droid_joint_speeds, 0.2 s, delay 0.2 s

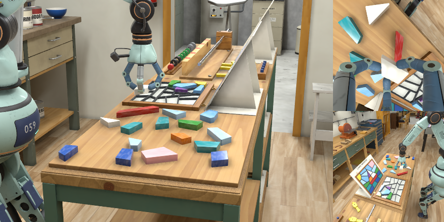R joints -16 21 117 -4 36 -80, 402 118 98, 0 -1 -100, -17 99 -1, 36, tips 0 -25 132, 26 11 132, -23 9 131. Torso joints 289. Base. Camera 855 -1368 519, -23 93 -30, 97 25 0

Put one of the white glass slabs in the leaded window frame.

[-0.50, 0.39, -0.52, -0.08, 0.18, 0.66, 0.85, 0.000, 0.000, 0.000, 0.000, 0.000, 0.000, 0.000, 0.000, 0.000, 0.000, 0.000, 0.000, 0.00]
